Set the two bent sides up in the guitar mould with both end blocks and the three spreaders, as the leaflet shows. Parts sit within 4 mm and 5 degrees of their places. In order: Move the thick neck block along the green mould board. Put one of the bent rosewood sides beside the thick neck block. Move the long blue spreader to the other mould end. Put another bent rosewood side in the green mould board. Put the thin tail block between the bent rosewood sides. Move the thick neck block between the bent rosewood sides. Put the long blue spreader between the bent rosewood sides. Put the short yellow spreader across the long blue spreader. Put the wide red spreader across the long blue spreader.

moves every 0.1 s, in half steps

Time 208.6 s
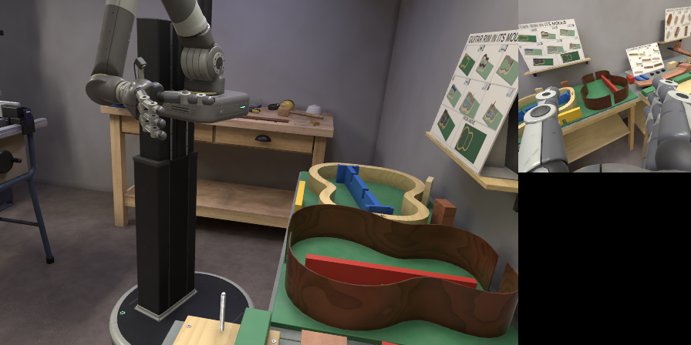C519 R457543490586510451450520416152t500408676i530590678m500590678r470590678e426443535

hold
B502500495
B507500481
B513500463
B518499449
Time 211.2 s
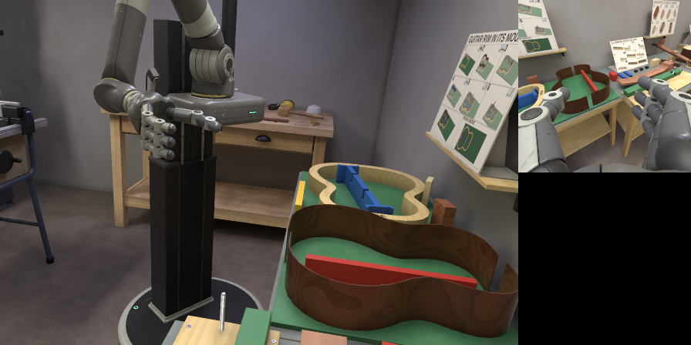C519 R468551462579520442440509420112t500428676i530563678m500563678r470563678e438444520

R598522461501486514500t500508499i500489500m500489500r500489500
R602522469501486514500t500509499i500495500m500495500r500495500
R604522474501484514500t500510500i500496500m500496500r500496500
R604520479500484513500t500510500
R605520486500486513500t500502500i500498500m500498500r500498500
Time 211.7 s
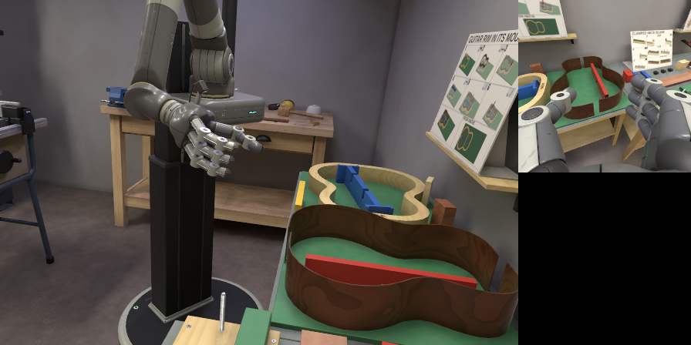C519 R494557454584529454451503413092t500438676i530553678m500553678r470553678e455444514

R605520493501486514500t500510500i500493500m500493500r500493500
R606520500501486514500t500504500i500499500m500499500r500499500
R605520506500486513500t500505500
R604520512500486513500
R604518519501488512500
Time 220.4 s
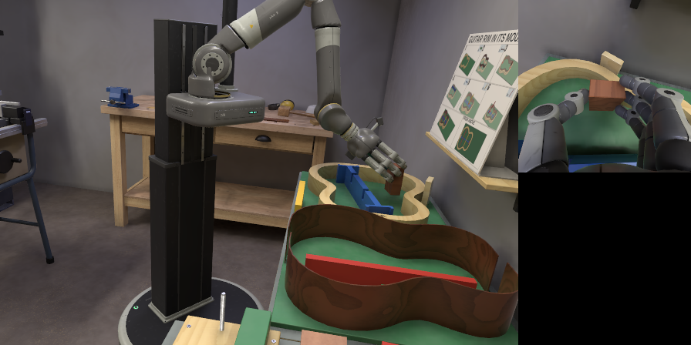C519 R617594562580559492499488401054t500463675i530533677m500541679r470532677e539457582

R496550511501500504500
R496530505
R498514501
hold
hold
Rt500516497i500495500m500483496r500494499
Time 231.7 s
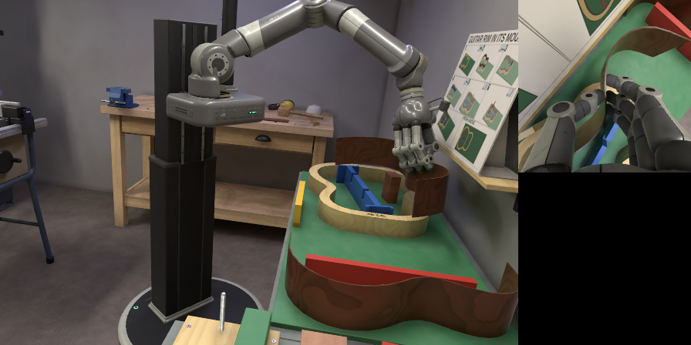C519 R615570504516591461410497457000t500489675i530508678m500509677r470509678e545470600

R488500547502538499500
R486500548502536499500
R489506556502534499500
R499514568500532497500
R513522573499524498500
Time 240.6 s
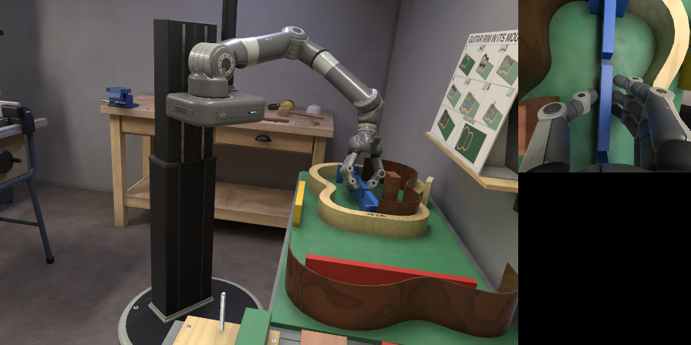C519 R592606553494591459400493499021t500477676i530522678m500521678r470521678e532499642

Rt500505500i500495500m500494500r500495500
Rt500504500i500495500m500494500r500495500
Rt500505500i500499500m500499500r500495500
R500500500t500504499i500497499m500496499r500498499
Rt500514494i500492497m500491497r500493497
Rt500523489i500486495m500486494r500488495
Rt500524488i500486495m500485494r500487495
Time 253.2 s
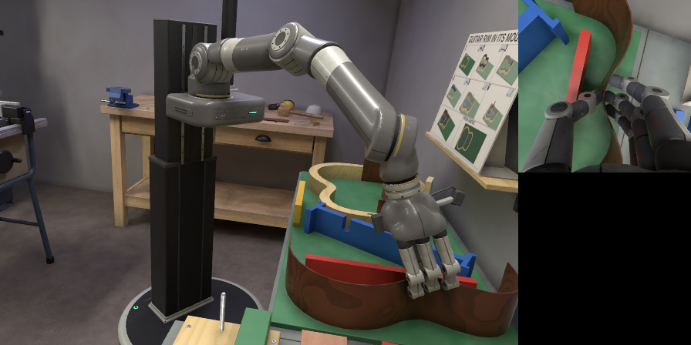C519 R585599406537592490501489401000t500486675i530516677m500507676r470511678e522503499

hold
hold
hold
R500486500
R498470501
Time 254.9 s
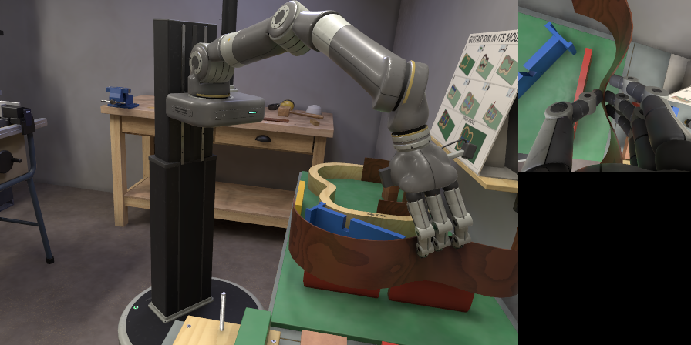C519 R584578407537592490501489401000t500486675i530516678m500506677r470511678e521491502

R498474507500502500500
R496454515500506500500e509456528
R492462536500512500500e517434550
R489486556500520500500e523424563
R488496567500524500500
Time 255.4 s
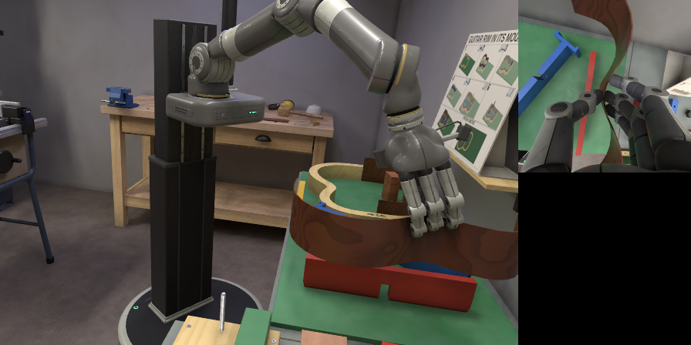C519 R583571414537592487492489401000t500486675i530516678m500506677r470511678e524478511

R485498579501528502500
R481498592501532502500
R480498600500534503500
R482500606502536503500
R482500609502536503500
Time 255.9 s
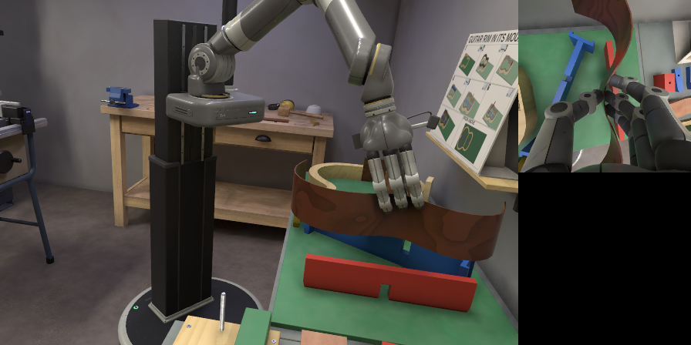C519 R578571436533592477465489407000t500486675i530515678m500506677r470511678e528457536

R484500608502536503500e517460605
R484500608501536502500i500485494m500490495e516470608
R486500608501534502500
R487500605502534503500
R487500602502532503500e495482594
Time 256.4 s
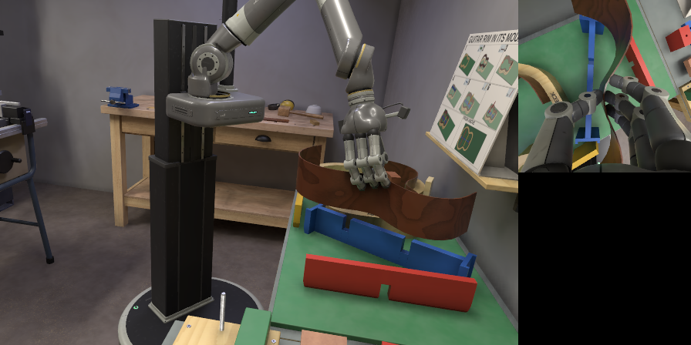C519 R572571468522592468434490426000t500486675i530515678m500506676r470511678e530448565

R491500604501532502500e484478585
R491498604501532502500e485484586
R494500608501532504500e487494592
R495500609501532504500e485500594
R495500606501532502500e484504592
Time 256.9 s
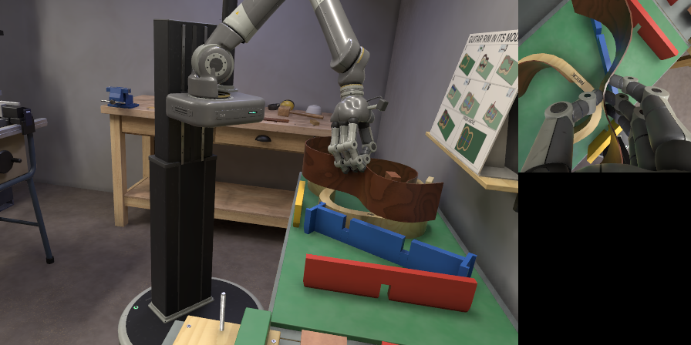C519 R569571498511592463415490449000t500486675i530515677m500506676r470511678e524443588

R496500604501530502500e485508589
R497500602501530502500e488520597
R500500606501532502500e487530605
R502498609500532503500e482538606
R502498609500530503500e479542601
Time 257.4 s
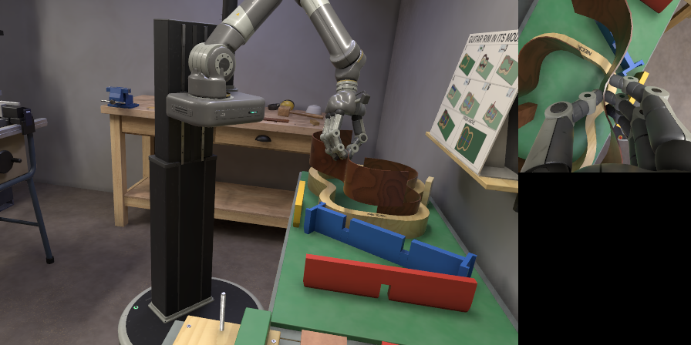C519 R567571527500593462403490476000t500486675i530515677m500506676r470511678e518448615

R502500606501530502500
R504502602501530502500
R509516578502522503500
R514540545504512502500
R514548515
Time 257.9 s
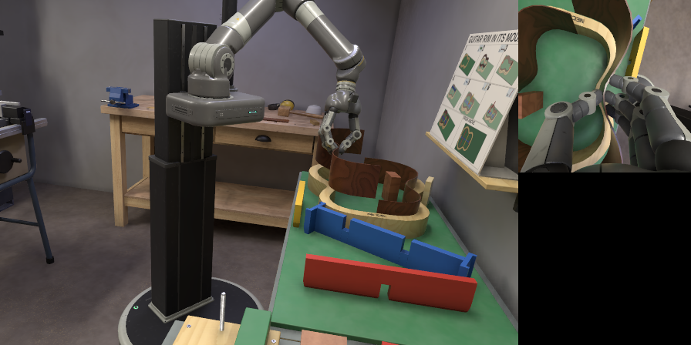C519 R568575550491593464401490498000t500486675i530515677m500506676r470511678e514459633

R511540502
R507524502503500500500
R501510502
hold
hold
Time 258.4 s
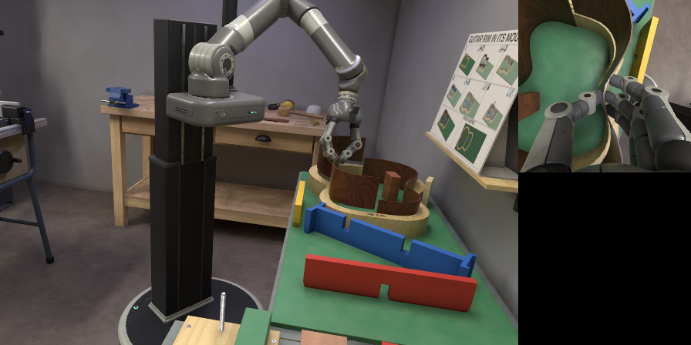C519 R569582550490593465401489498000t500486675i530515677m500506676r470511678e518462633

R501498502502500499500
R506500501
R508504501500500497500
R507512500
R504518499502500499500
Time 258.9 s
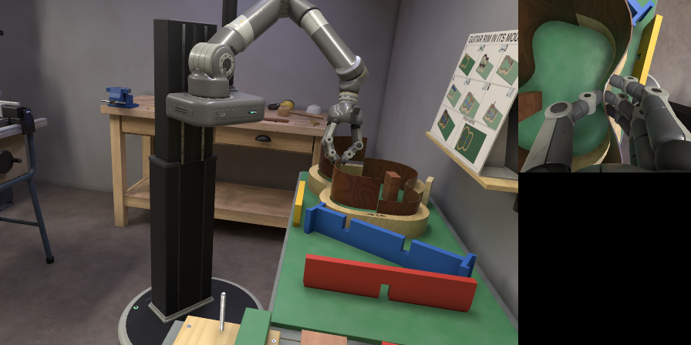C519 R571583550492593465400490498000t500486675i530515677m500506676r470511678e519463633

R502516496
R500512493500500500500
R499514498497500500500
R500520503496500501500
R501526502496500501500
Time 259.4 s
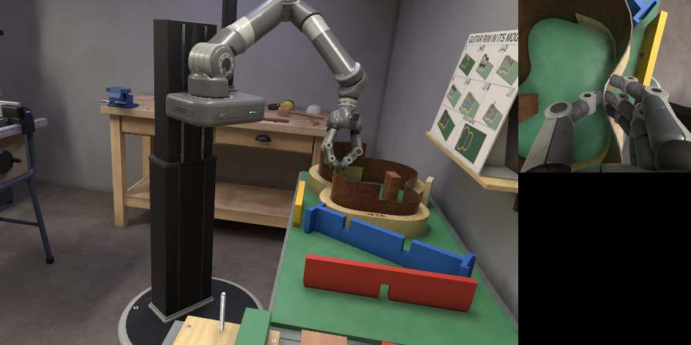C519 R571587550491593464400490498000t500486675i530515677m500506676r470511678e522466633

R501528502497500500500
R500530500
R499532498
R499528498
R500522500
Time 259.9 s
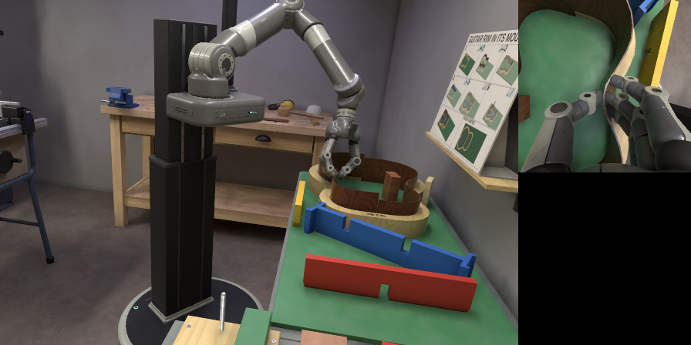C519 R571596550491592462401490499000t500486675i530515677m500506676r470511678e525472635

R499516498501500502500
R498508501
R497504502
hold
R498500501
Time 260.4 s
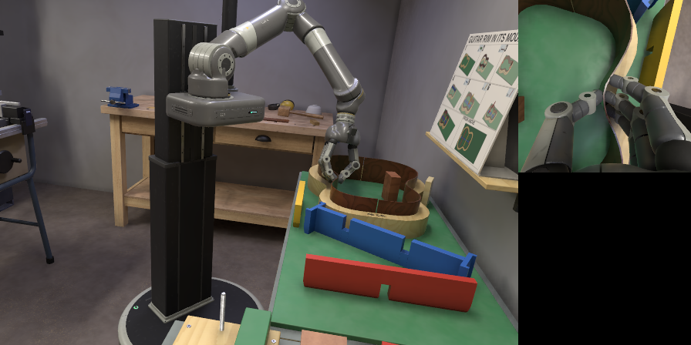C519 R570599550490592462401489499000t500486675i530515677m500506676r470511678e526474635

hold
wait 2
R500502500t500512495i500492497m500495498r500492497
Rt500501500i500499500m500499500r500499500
Rt500498500i500502500m500502500r500502500
Rt500498500i500503500m500503500r500503500
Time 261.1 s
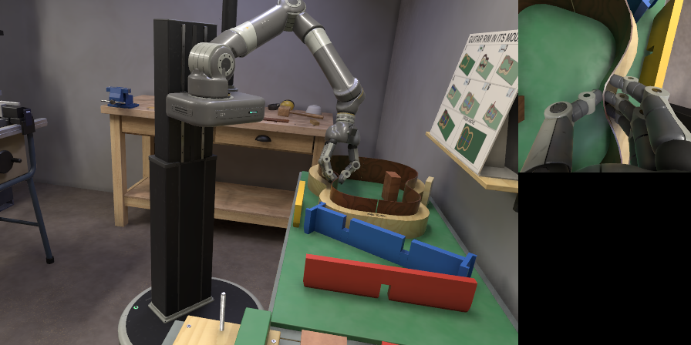C519 R570599551490592463401489499000t500484675i530516678m500507677r470511678e526473635

Rt500497500i500504500m500504500r500504500
Rt500492500i500508500m500512501r500512501
Rt500485500i500511500m500517501r500516500
Rt500488500i500507500m500515501r500519500
Rt500493500m500510500r500515499
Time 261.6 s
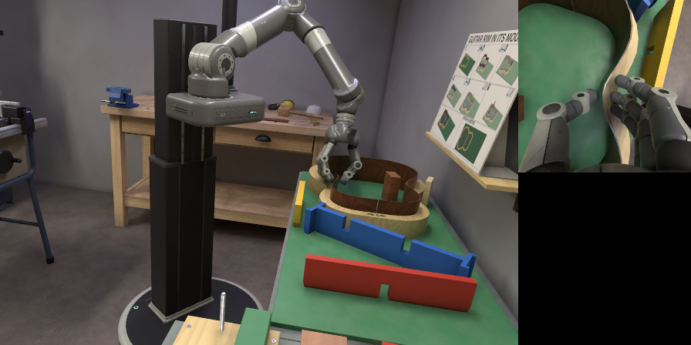C519 R570599551490592463401489499026t500473676i530526678m500523678r470525678e526474635

Ri500501500m500505500r500504500
R500496500t500499500i500502500m500503500
R500480500t500499500r500496500
R500468500r500498500
R497478500
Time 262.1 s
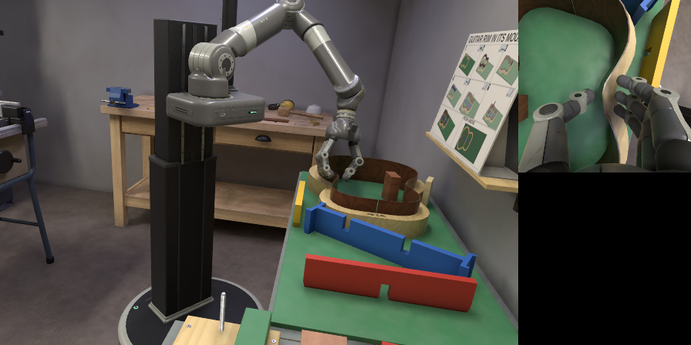C519 R570595551491592463401489498034t500470676i530529678m500528678r470529678e525471635

hold
hold
hold
hold
hold
Rt500495502i500506502m500505502r500506502
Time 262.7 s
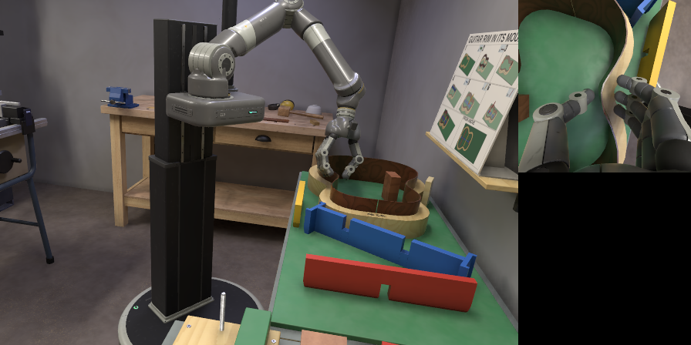C519 R570595551490592463401489499035t500470676i530529678m500528678r470529678e524471635

Rt500480506i500531505m500521505r500528506
Rt500462506i500561499m500539505r500564498
Rt500448501i500575487m500552500r500579484
Rt500456496i500560480m500543496
Rt500470494i500534483m500527494
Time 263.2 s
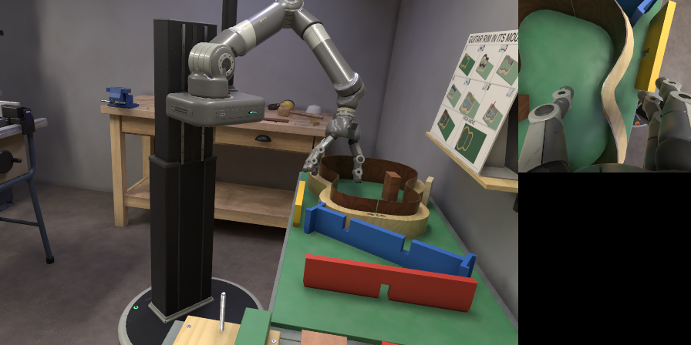C519 R570595551490592463401489499132t500424681i530603672m500579682r470606671e524471635

Rt500483494i500516489r500516489
Rt500490496i500511492r500512491
Rt500496498i500509493m500500499
R500488500t500507499m500491500
R500472500t500512500m500488500
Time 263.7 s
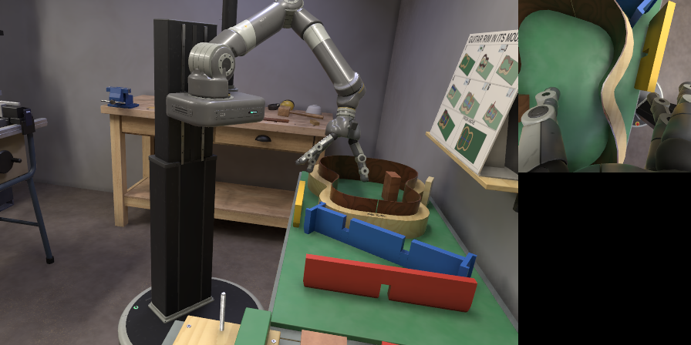C519 R570594551490592463401489499152t500410676i530623658m500587678r470623658e524471635

R506452501498496501500t500511500m500488500
R514434502498492501500t500510500m500489500
R529440506496484501500t500508500m500489500
R545466506493474500500t500507500m500489500
R557488509490468500500t500506500m500489500
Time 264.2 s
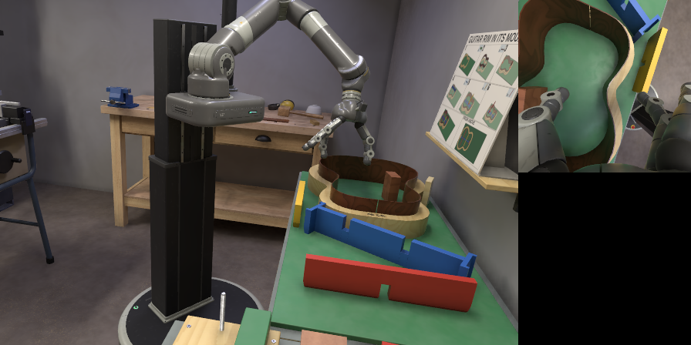C519 R577580552495591459402489486120t500425677i530624657m500568678r470623658e518465636

R560498510490466500500t500506499m500489500
R558500511490466500500t500507499m500488500
R556500508489466498500t500508499m500490500
R557500509490466497500t500509500m500495500
R557500509492466499500t500509500m500496500
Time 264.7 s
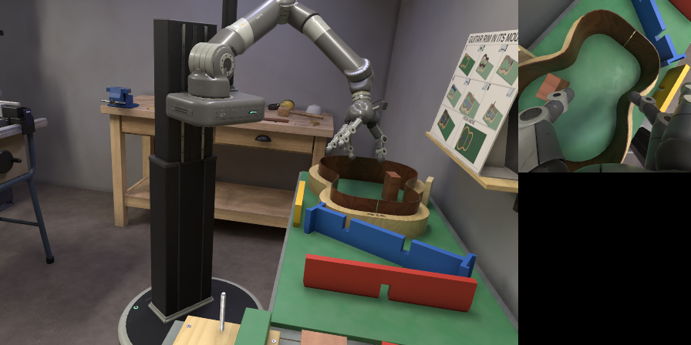C519 R593580554510587451411486457095t500435676i530624657m500553678r470623658e519468638

R556500508492466499500t500509500m500498500
R556502508490466497500t500505500m500499500
R557500509490466497500t500505500i500498502m500487499r500499500
R557500509492466499500t500501500i500501500m500499500r500501499
R557500509492466499500t500503500m500501500r500502498
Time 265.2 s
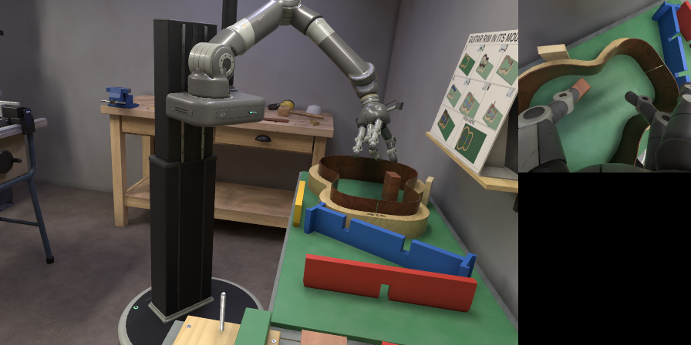C519 R610580557526582450430481432079t500443676i530624658m500546678r470621661e522469636

R558500507490466497500t500501500m500504500
R567506509490468497500t500504500m500503500r500505496
R581518511492474499500t500503500
R586526511497484500500r500503497
R577530509500492500500r500501499
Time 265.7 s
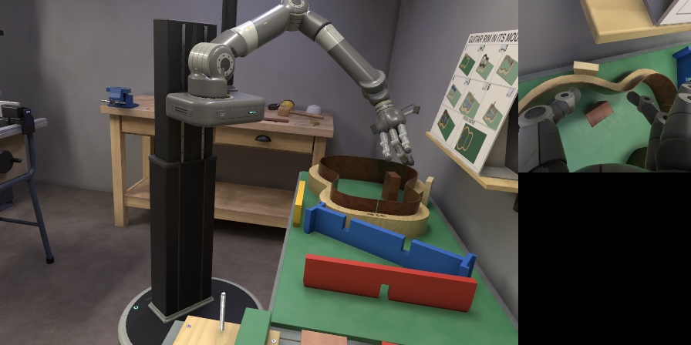C519 R628583560539579452448475418082t500445676i530624658m500551678r470625657e530474631

R559526508e536540485
R539518505500500497500e524528489
R522510503
hold
hold
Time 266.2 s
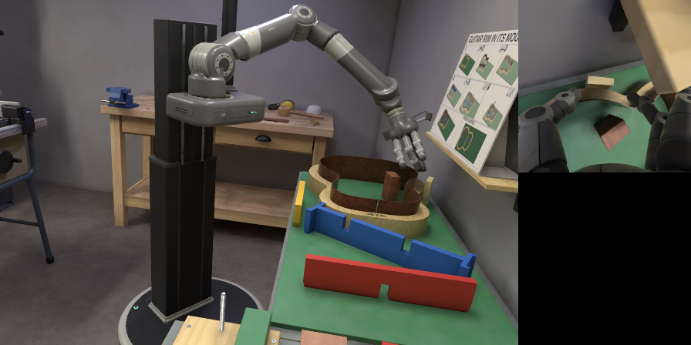C519 R640588561540578452449475417081t500446676i530624658m500551678r470625656e536482629

R499502498m500499500
R507512492t500505500m500496500
R513524488500498500500
R521534484t500501500m500499500
R524538485t500505499i500499500m500491499r500497502
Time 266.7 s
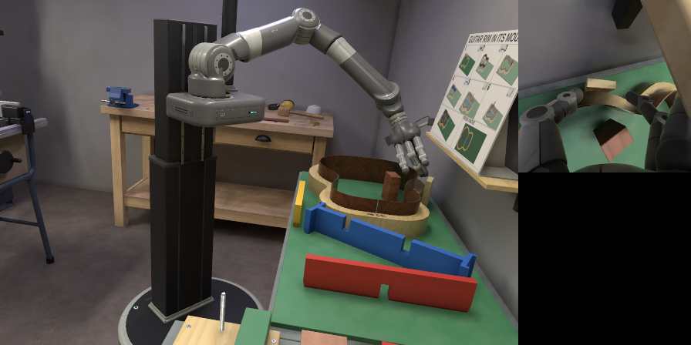C519 R643593559540578453450475417075t500449676i530624658m500548678r470625656e539485627

R520534487t500502500i500501499m500499500r500499500
R517526490t500506499i500500499m500492499r500498502
R508514494t500500501i500503497m500503500r500502499
Ri500505496
Ri500505496
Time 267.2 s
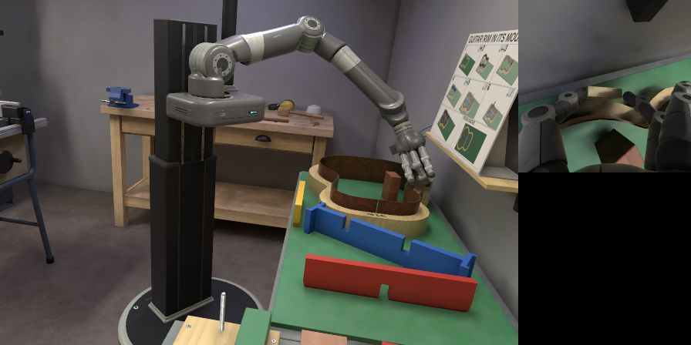C519 R647599557540578453450476417067t500452676i530620661m500543677r470625657e543491625

Rt500499500
Rt500504500m500496501
Rt500502499m500499500
Rt500508499i500499500m500489499r500499501
Rt500503500i500501499m500497500r500500499
Rt500505500i500502498m500495500
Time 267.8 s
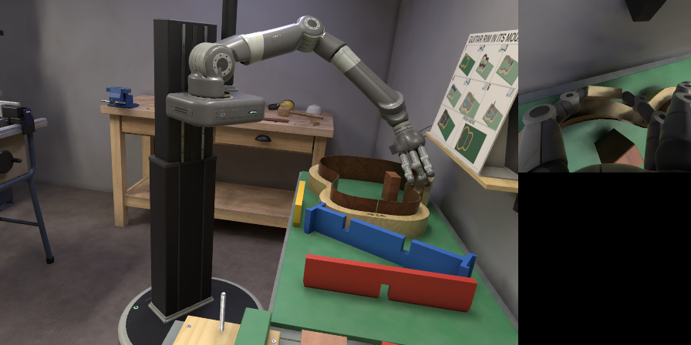C519 R646599557541578453450476417062t500455676i530621660m500541677r470624658e543491625

Rm500496500r500501499
Rt500514498i500501499m500479496r500500499
Rt500523494i500497503m500464489r500498502
Rt500528492i500493506m500460485r500494505
Rt500525493i500492506m500465488r500493505
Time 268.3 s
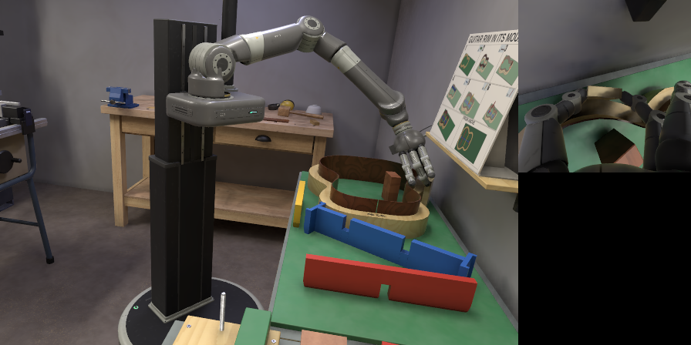C519 R646599557541578453450476417055t500458676i530617664m500537677r470616664e543491625

Rt500524494i500492506m500467489r500493505
Rt500522495i500493505m500470491r500494504
Rt500520495i500493505m500472492r500493504
Rt500519496i500495503m500474493r500493504
R499494498499500498500t500518496m500475493r500493504
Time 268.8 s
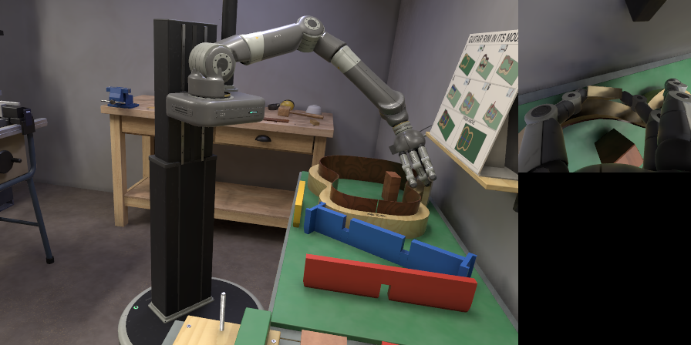C519 R646599557541578453450476417055t500458676i530606671m500537678r470605671e543491625

R499488498499500496500i500500499r500493504
R498482501498498494500i500498501m500475494r500494503
R498482501497498492500i500495503
Ri500493504r500497501
R500496500t500517497i500495502r500497501
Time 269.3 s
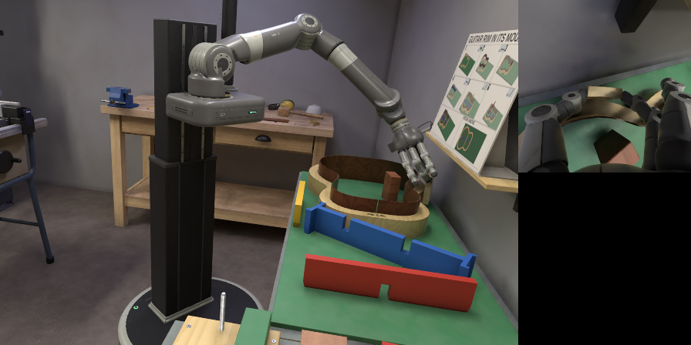C519 R646595557545575452450477417055t500458676i530601674m500537678r470598675e541489627

Rm500476494r500496501
Ri500498501r500497501
R500498500i500495502
R497486500500500493500
R493468498498498487500t500516497
R487448500497496480500
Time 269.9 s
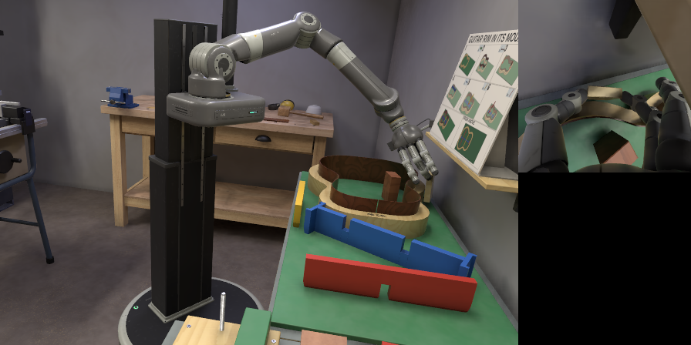C519 R646592557549573452449478416055t500458676i530595676m500537678r470595676e539486628

R478436501497494472500
R466432508497488472500
R454436515496484475500
R450450520497480482500
R452468523497476490500m500477494
